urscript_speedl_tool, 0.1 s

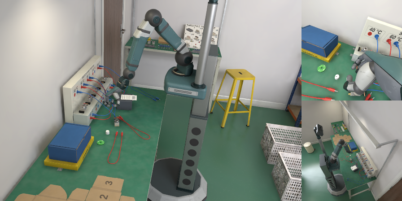R -171 863 1492, 10 90 -42, -95 21 23, 12, tips 18 28 106, 18 66 108, 6 43 74. Base. Camera 1824, 4 47 88, 100 -8 0

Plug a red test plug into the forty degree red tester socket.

speedl(in_tool([0.042, -0.132, 0.119, -0.12, -0.61, -1.26]), a=5)
rq_move(223)
set_thumb([0.000, 0.000, 0.000])
set_index([0.000, 0.000, 0.000])
set_middle([0.000, 0.000, 0.000])
set_base([0.000, 0.000, 0.00])
